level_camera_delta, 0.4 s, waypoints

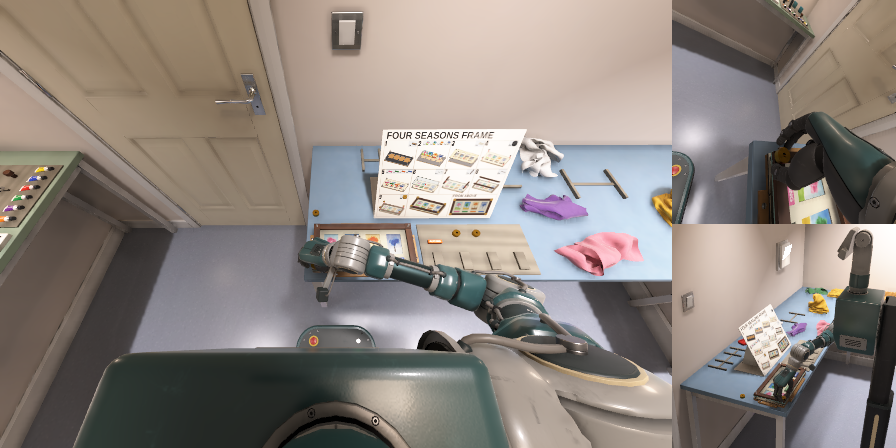R -66 660 205, 0 100 0, -88 0 47, 29, tips 15 25 124, 24 69 125, 7 69 125, -10 40 66, -22 39 60. Base. Head 0 62. Camera 1495, 0 88 47, 100 0 0

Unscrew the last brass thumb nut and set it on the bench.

R497499502501600501499t500500500i500501500m500500500r500500499l500500500 B500500500
